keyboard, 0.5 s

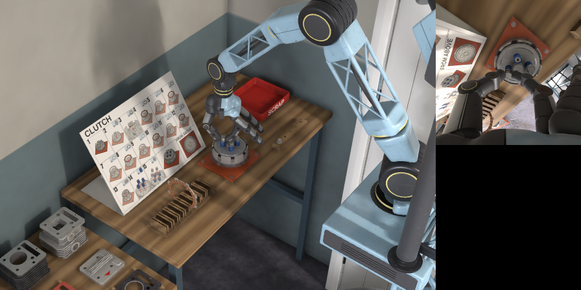R 28 1373 1669, 0 100 0, 99 0 -10, 11, tips 0 -18 176, 30 125 157, 0 16 179, -30 124 157. Base. Camera 1486, 1 65 76, 100 -1 0

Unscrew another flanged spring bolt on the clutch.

> q25 x11 thumb 0 5 -2 index 0 -10 7 middle 0 -9 -4 ring 0 -9 8
